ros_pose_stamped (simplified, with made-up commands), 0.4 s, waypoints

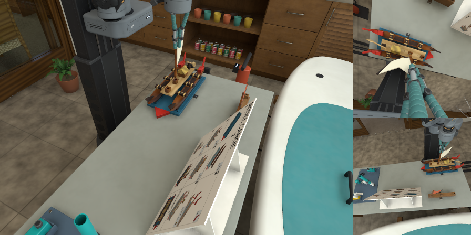R 384 -41 264, -1 0 -100, 87 -50 -1, 6. Base. Camera 771 -846 685, -31 66 -68, 90 44 2
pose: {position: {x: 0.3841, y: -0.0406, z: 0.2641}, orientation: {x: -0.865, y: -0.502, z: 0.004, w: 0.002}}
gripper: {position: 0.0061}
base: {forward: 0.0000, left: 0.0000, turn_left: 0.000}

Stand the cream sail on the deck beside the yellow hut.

pose: {position: {x: 0.3855, y: -0.0416, z: 0.2429}, orientation: {x: -0.873, y: -0.488, z: 0.005, w: 0.002}}
gripper: {position: 0.0000}
base: {forward: 0.0000, left: -0.0001, turn_left: 0.000}
